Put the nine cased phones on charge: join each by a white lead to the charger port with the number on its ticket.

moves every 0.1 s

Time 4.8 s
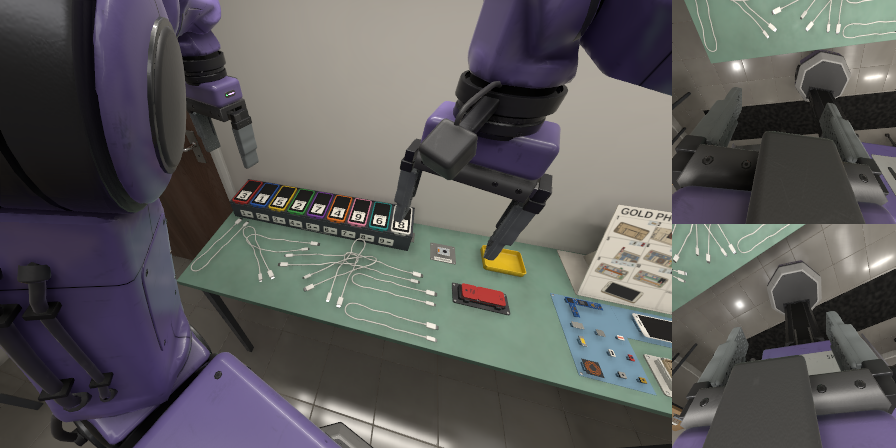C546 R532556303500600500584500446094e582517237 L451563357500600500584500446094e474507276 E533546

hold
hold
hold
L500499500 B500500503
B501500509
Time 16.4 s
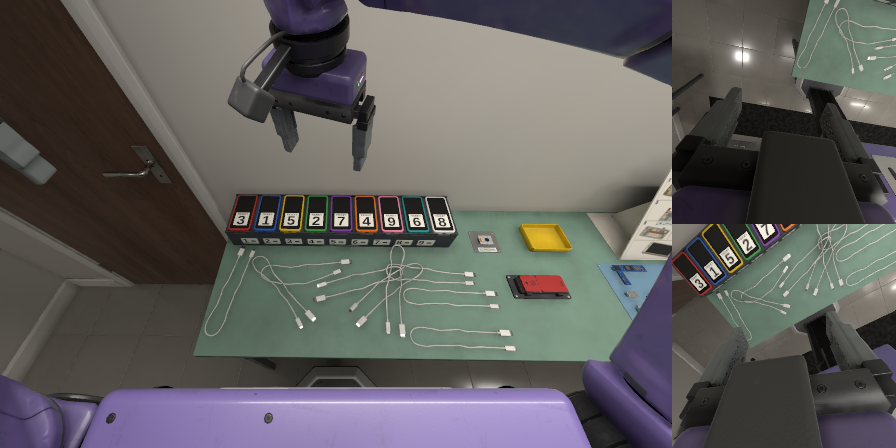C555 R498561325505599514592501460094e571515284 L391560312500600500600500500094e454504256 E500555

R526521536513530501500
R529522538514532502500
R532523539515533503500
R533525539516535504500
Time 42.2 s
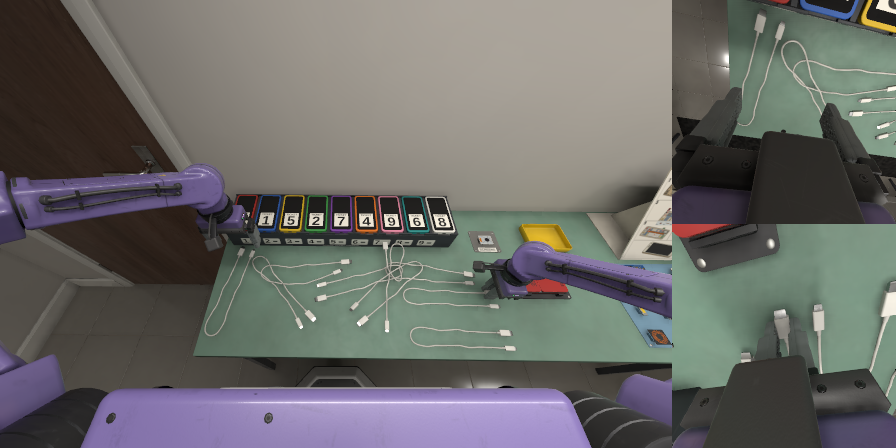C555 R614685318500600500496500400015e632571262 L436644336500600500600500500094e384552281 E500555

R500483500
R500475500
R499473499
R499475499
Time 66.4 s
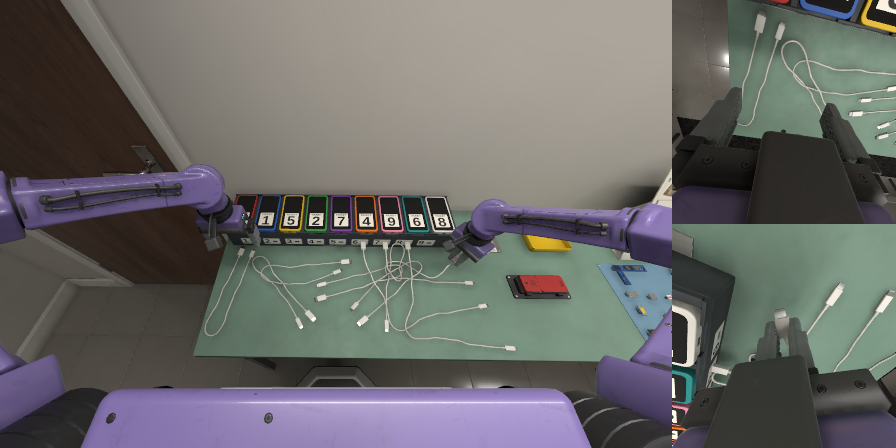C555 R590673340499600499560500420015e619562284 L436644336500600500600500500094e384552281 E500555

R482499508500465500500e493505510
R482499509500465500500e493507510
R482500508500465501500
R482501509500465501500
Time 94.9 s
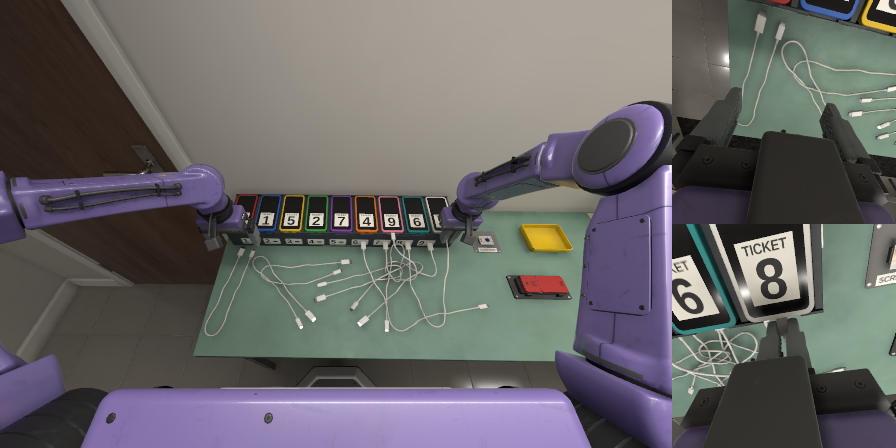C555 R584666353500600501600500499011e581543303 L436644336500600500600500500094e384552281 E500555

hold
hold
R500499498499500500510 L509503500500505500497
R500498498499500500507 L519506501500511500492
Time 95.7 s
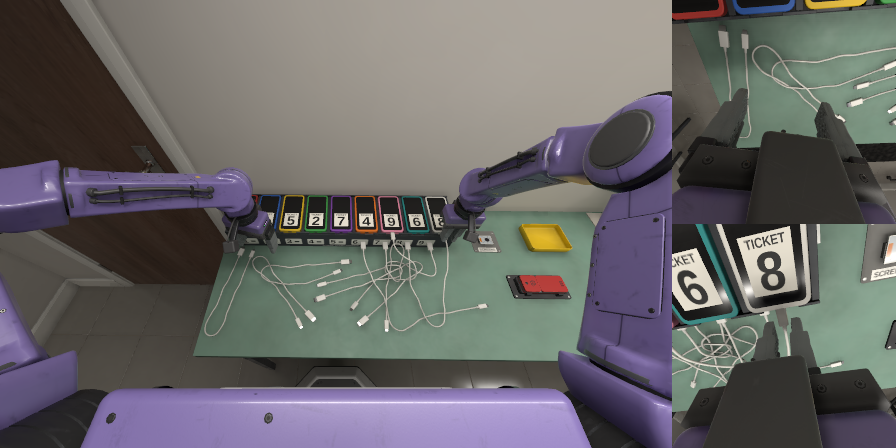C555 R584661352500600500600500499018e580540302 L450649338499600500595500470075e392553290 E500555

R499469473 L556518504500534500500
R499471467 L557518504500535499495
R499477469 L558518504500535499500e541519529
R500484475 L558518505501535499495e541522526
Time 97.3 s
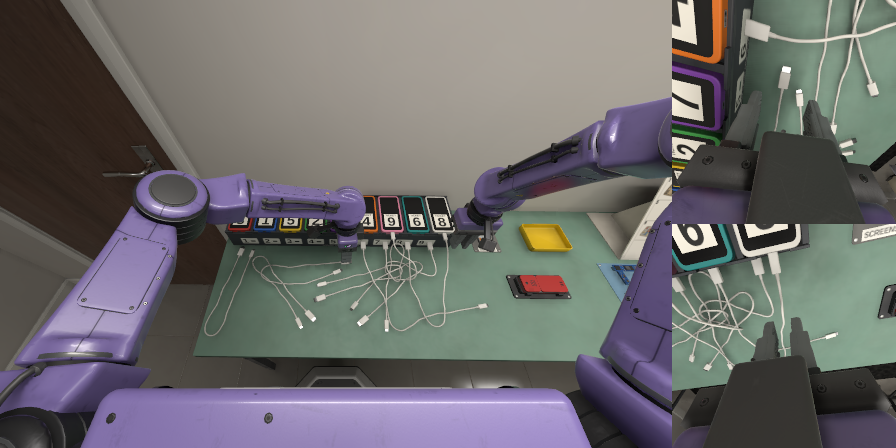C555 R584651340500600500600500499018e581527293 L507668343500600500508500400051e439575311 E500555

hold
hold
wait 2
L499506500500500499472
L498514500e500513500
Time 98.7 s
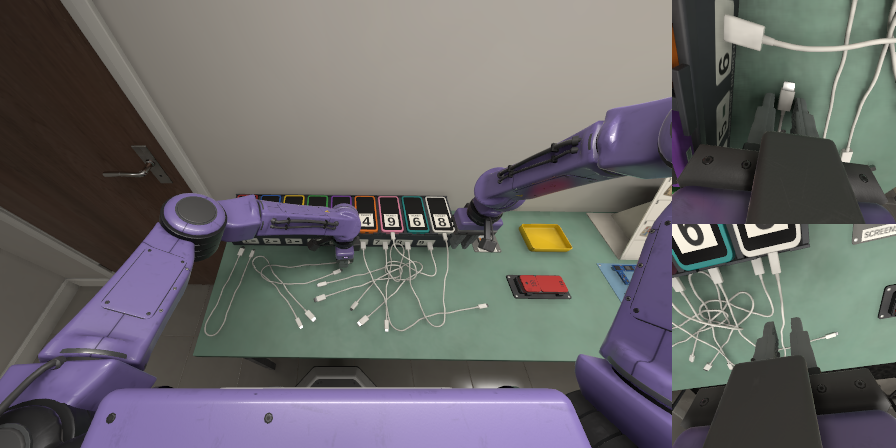C555 R584651340500600500600500499018e581527293 L506685343500600500507500400023e442587310 E500555

hold
hold
L500500500500500500477
hold
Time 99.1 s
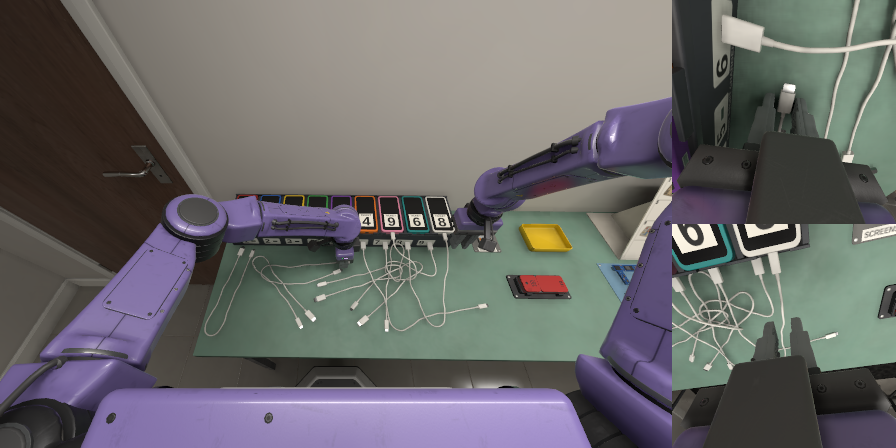C555 R584651340500600500600500499018e581527293 L506685343500600500507500400022e442587310 E500555

hold
hold
L500499500
L500494499
L500487499
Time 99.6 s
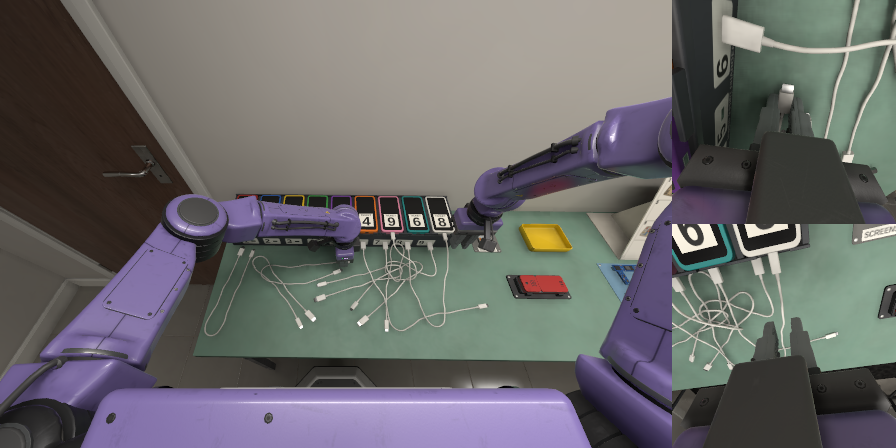C555 R584651340500600500600500499018e581527293 L506685343500600500507500400015e442587310 E500555

L499479499
L500473500
L500473500
L500477500e495488502
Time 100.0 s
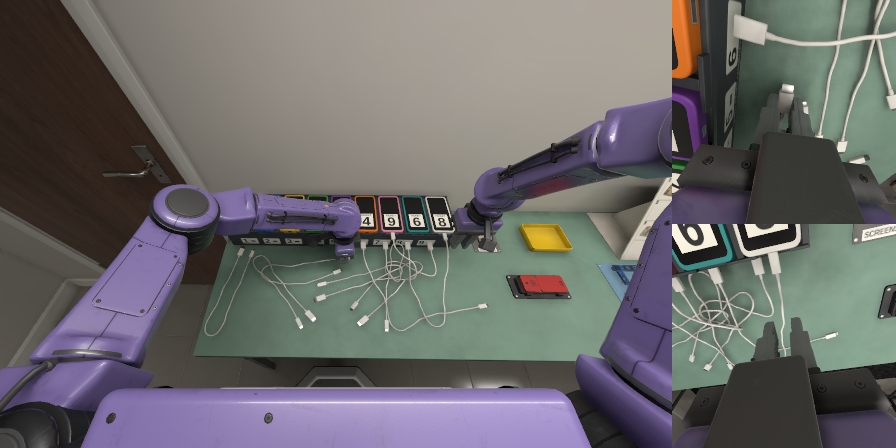C555 R584651340500600500600500499018e581527293 L506678343501600500507500400015e440582311 E500555

L500486499
hold
hold
L500499500
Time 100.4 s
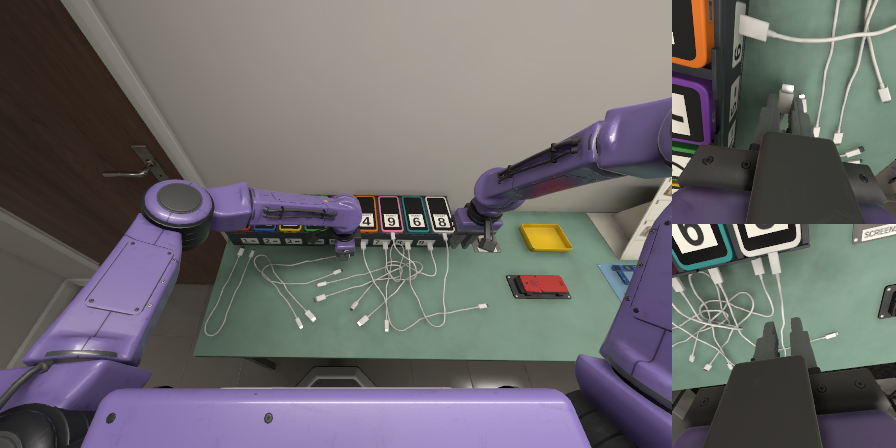C555 R584651340500600500600500499018e581527293 L506674343500600500507500400015e439580311 E500555

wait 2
L494494500500493500500
L488489501500486500500
L479486502500477500500
L474488503500471501500e479483499
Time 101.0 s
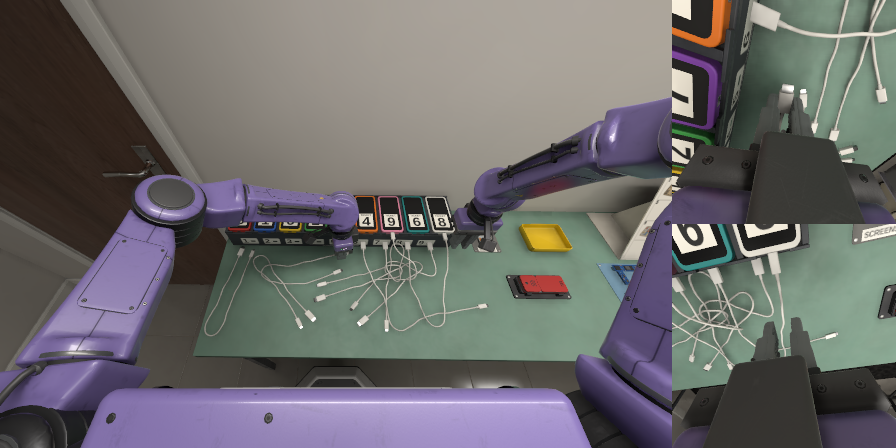C555 R584651340500600500600500499018e580527293 L503671344501600500519500402015e436577311 E500555

L470492503499467501500e479486499
L469496503499465500500e477490498
L469498503499465500500
L469499503500465500500
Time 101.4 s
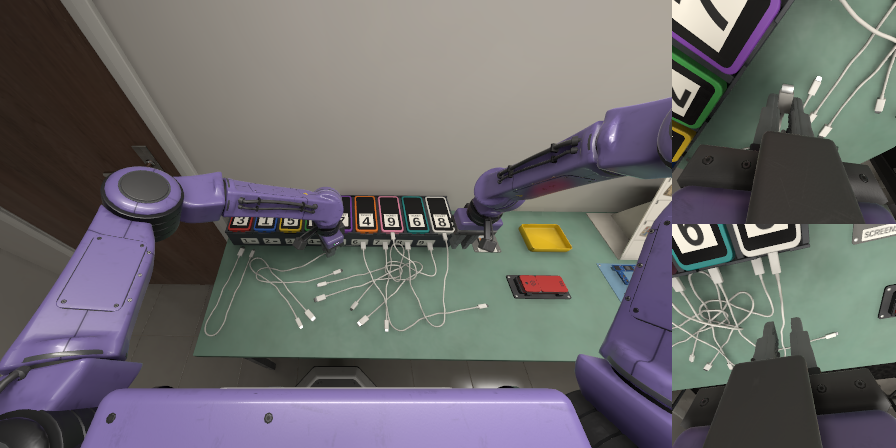C555 R584651340500600500600500499018e581527293 L493670344500600500554500416015e429573310 E500555

L469499503500466500500
L469500502500466500500e481489496
L469500503499466500500e482492496
L470501502499465500500e482491495
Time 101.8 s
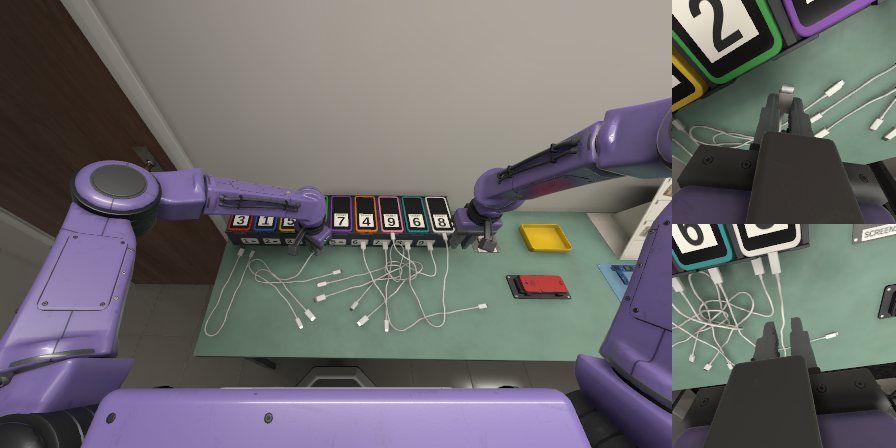C555 R584651340500600500600500499018e581527293 L484670345500600500581500442015e423569309 E500555

L469503503499465501500e484492495
L470507503500466501500e485494495
L470516503500467501500e489502497
L473524504500469500500e492507498
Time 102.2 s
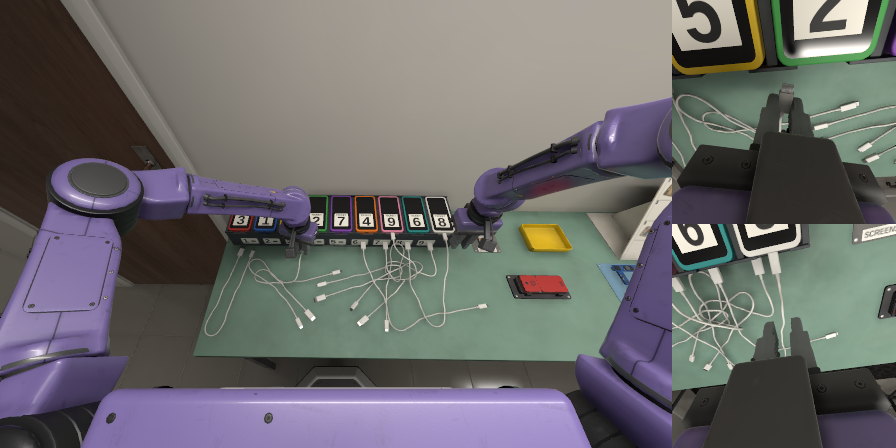C555 R584651340500600500600500499018e581527293 L474671346500600500597500476015e418567308 E500555

L479526508500476500500e497514500
L486522511500484500500
L493514510
hold
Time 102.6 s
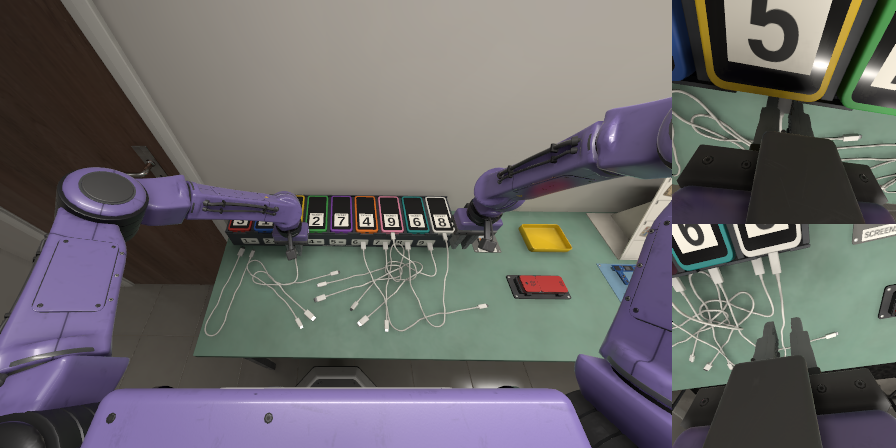C555 R584651340500600500600500499018e581527293 L469679349500600499600500499015e418572308 E500555

hold
hold
hold
hold
L500499502
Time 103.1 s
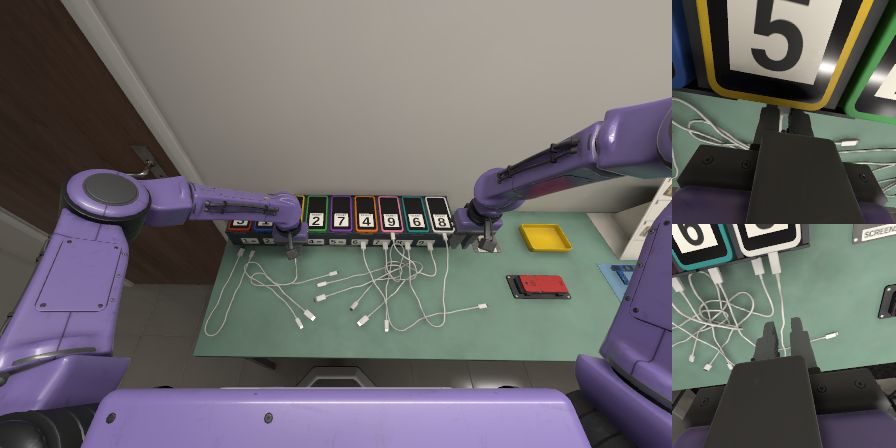C555 R584651340500600500600500499018e581527293 L468680350500600500600500499015e418572308 E500555

L499498504
L500498506
L500499507
L500500508
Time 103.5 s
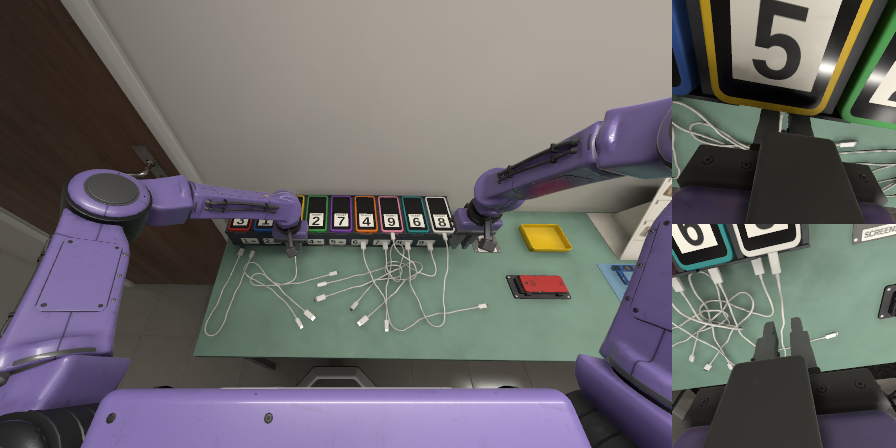C555 R584651340500600500600500499018e581527293 L468679351500600500600500499015e418572308 E500555

L500500510
L500500512500500499500
L500500514
L499500514
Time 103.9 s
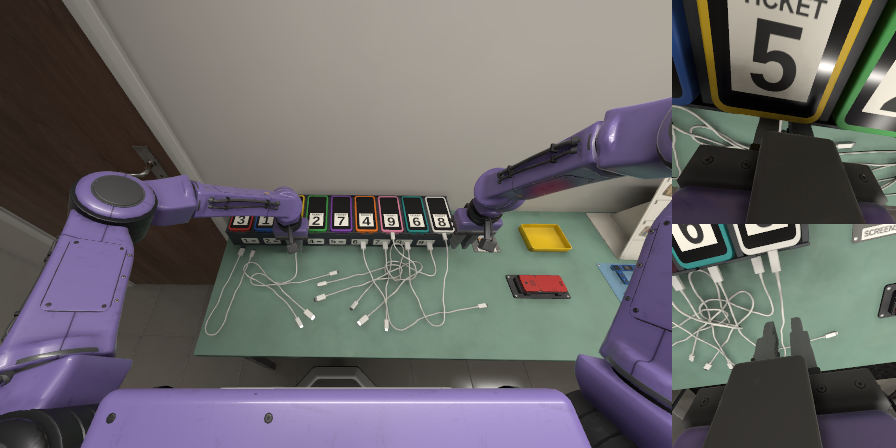C555 R584651341500600500600500499018e581527294 L468679354500600498600500499015e419574309 E500555

hold
hold
L499500508
L499500505
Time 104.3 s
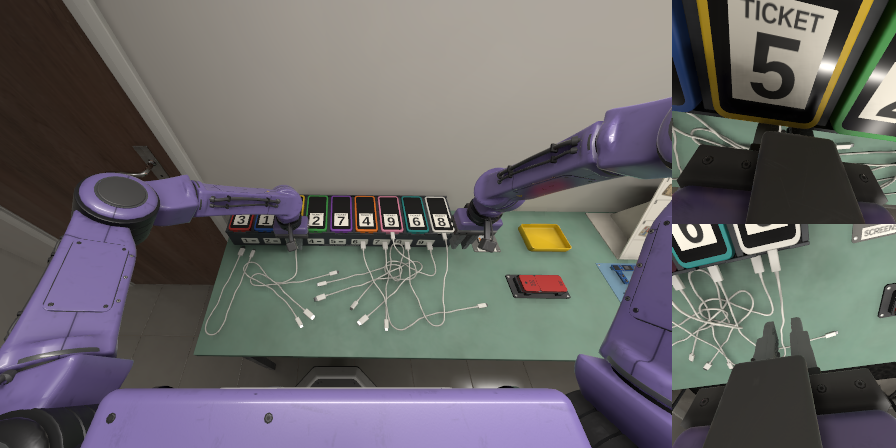C555 R584651341500600500600500499018e580527294 L468679355501600498600499499015e420574310 E500555

L499500502
L499500500
L499500499
L499500498
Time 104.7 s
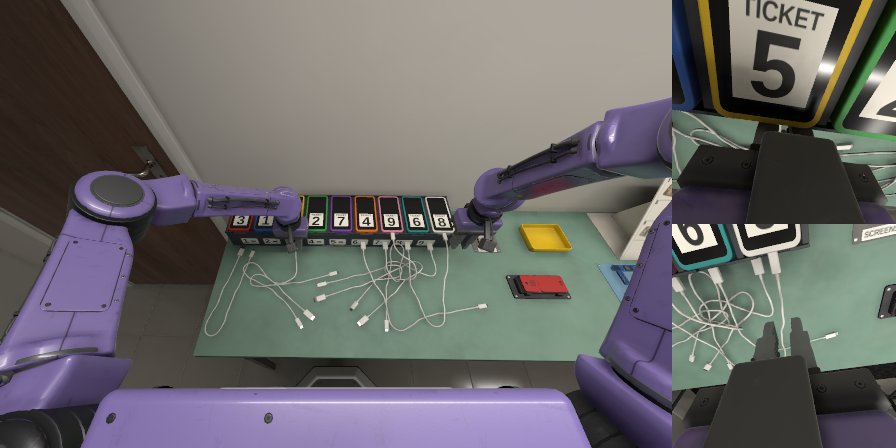C555 R584651340500600500600500499018e581527293 L468679353501600499600499499015e419573308 E500555

hold
hold
R500499499
hold
hold
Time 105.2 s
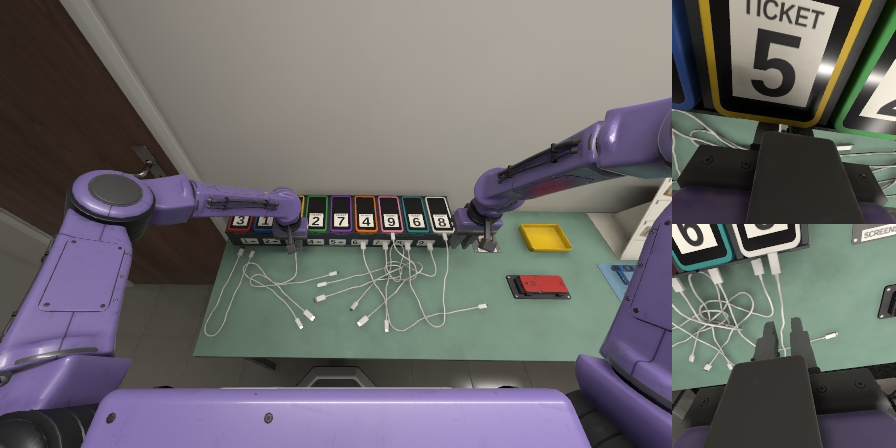C555 R584651340500600500600500499018e581527293 L468679353501600500600499499015e419573308 E500555

L500500499499500501510
L499500498499500501507
hold
L500500499500500500500
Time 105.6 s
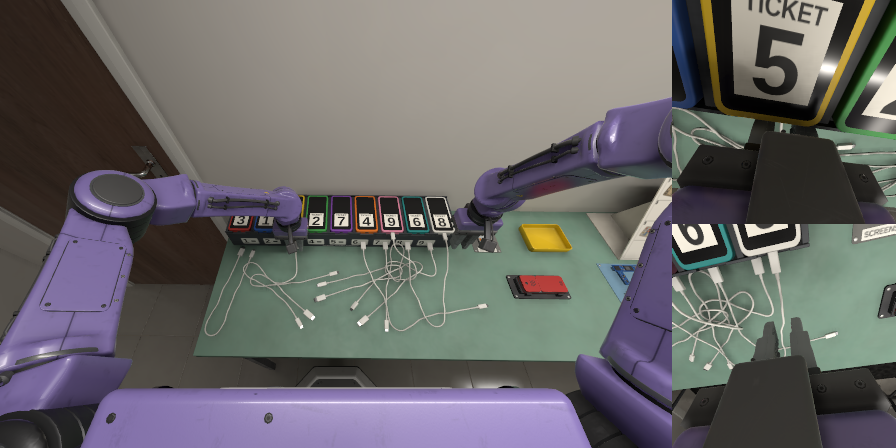C555 R584651340500600500600500499018e581527293 L468679353500600499600500499022e419573308 E500555

L500495500
L501486501
L501480496500506500500e492487497
L503479488500516500500e489487496
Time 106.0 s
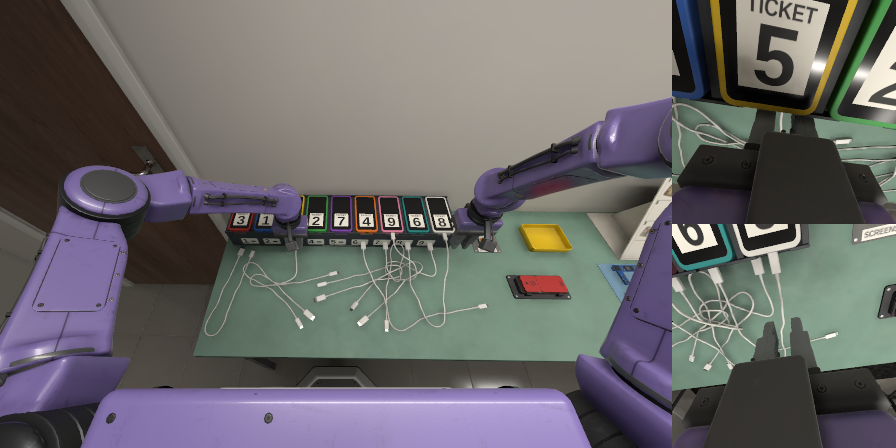C555 R584651340500600500600500499018e581527293 L468675353500600499600500496022e418570308 E500555

L505485479500526500505e486492495
L506491475500532500500
L506497473500534500503
L506499473500535500500
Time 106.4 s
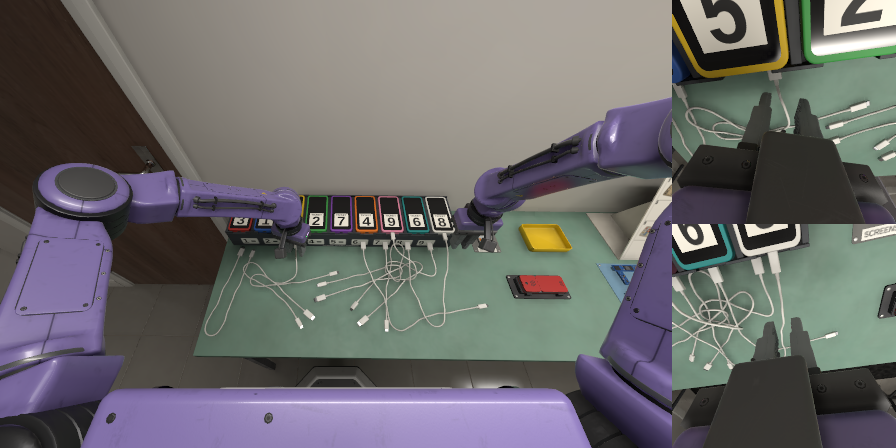C555 R584651340500600500600500499018e581527293 L470672345500600499593500463030e414568307 E500555

L506500472500535500500
R500500500 L506500472500535500500e492500497
L507500471500535500505e492502497
L507500472500535500500e492503497
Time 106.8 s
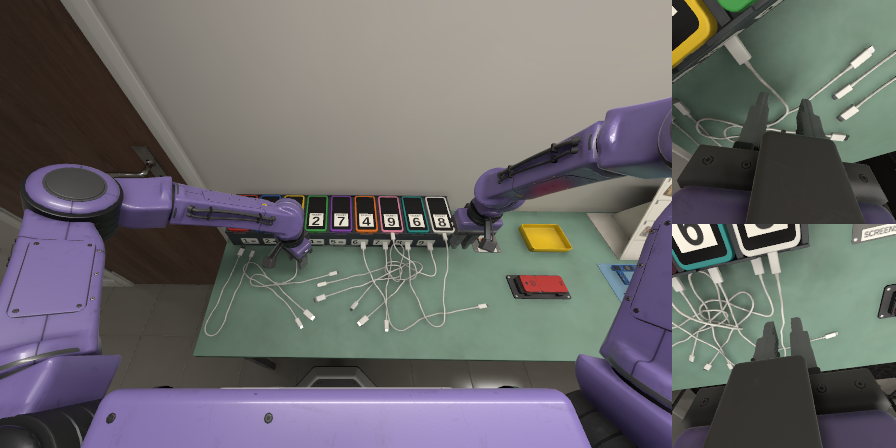C555 R584651340500600500600500499018e581527293 L472672336500600500572500430035e412568306 E500555

L506500472500535500500
L506500472500535500500
L507500472500534500505
L507500472500534500500e495502498
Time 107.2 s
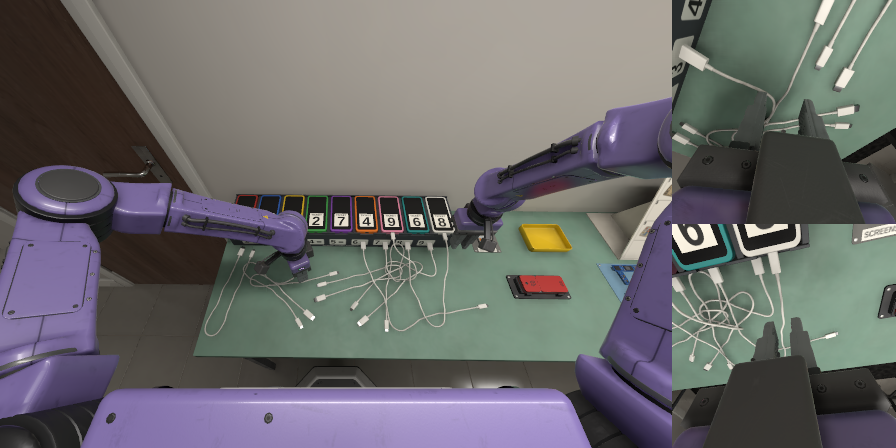C555 R584651340500600500600500499018e581527293 L474672327500600500540500408040e410568305 E500555

L507500472500534500500
L506500472500535500500
L506500472500535500505
L506500472500535500500e499501500
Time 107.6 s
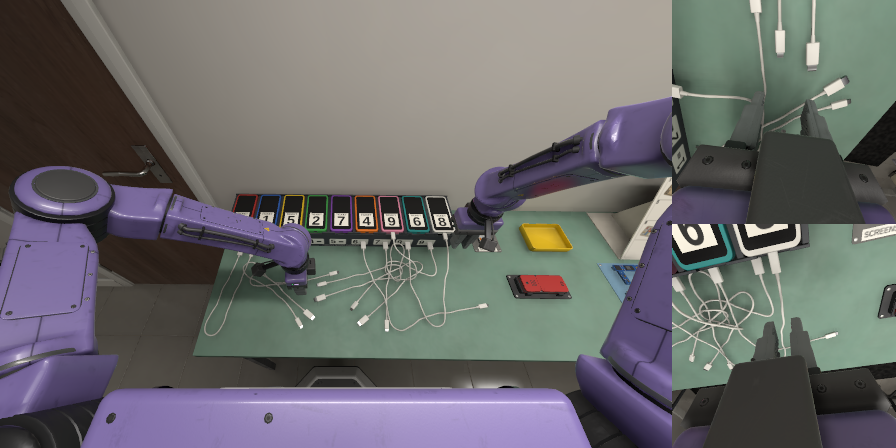C555 R584650340500600500600500499018e581526292 L477672318500600500502500400045e410568305 E500555

L506500472500535500503e499503500
L506500472500535500500e499505500
L507500472500535500500
L507500472500534500500
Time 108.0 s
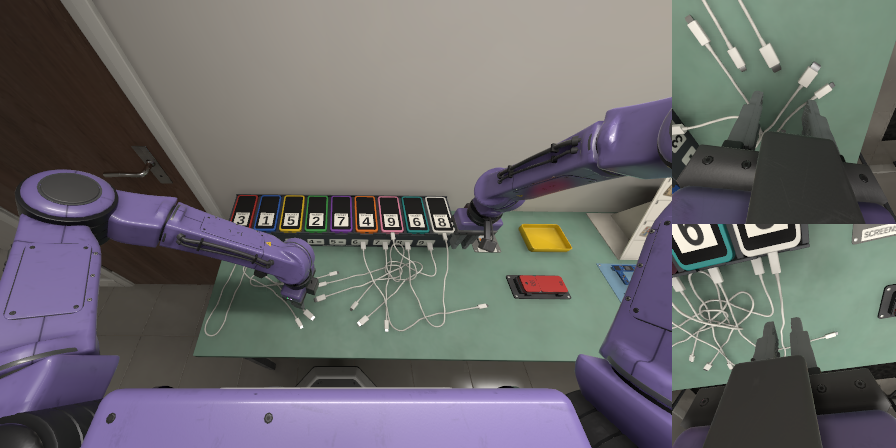C555 R584651340500600500600500499018e581527293 L479672310500600500464500407048e410569305 E500555

L506500474500531500504
L505500478499527500500
L503500484499519500500
L502500491500511500500
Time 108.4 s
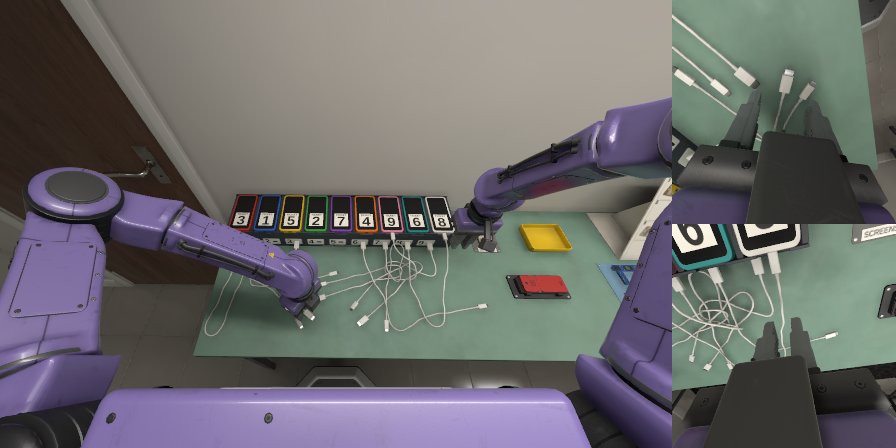C555 R584651340500600500600500499018e581527293 L480672303500600500439500421052e411569305 E500555

hold
hold
hold
hold
L499508501499500500472e499509500
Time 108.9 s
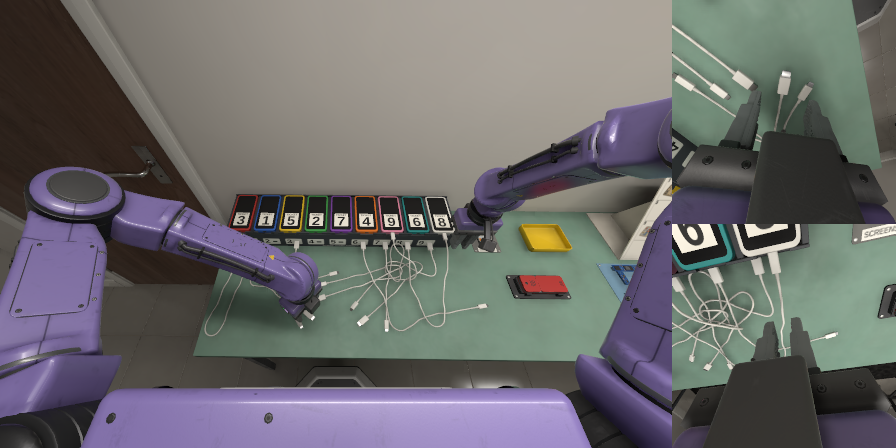C555 R584651340500600500600500499018e581527293 L480672302500600500437500422052e412569306 E500555

L498517502e498515500
L497526503
L497531503
L498529502
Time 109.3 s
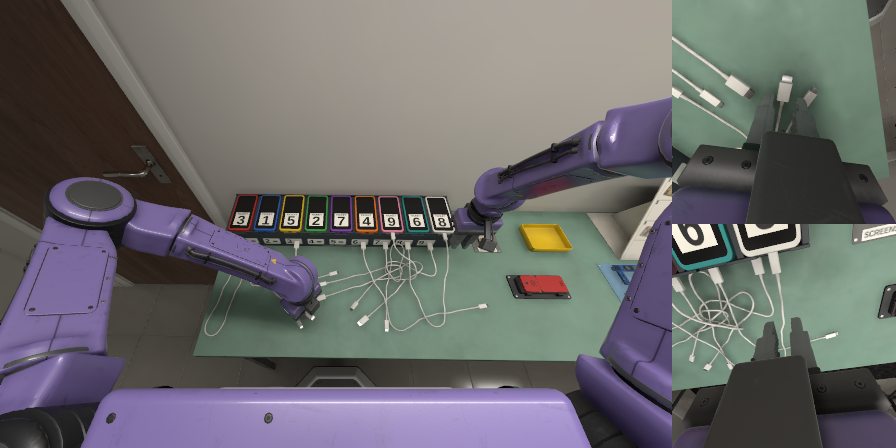C555 R584651340500600500600500499018e581527293 L480680303500600499437499422024e412574306 E500555

L499525501
L500516500
hold
hold
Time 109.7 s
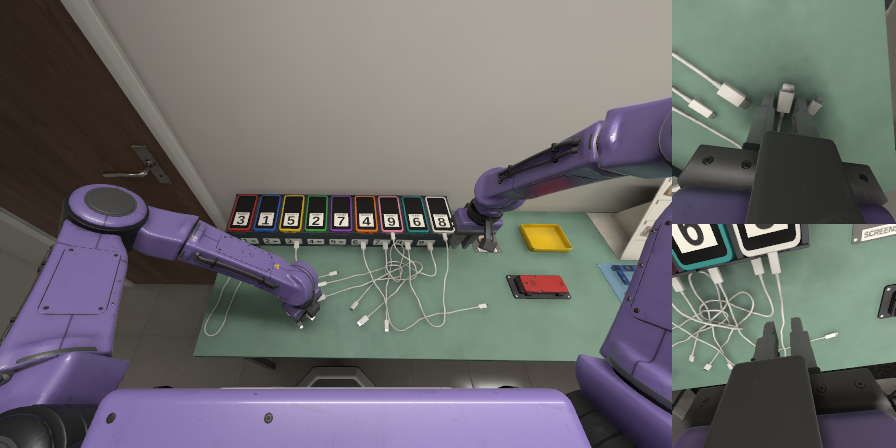C555 R584651340500600500600500499018e581527293 L479685303500600499437499422024e414578306 E500555

hold
hold
L500500500500500499476
hold
hold
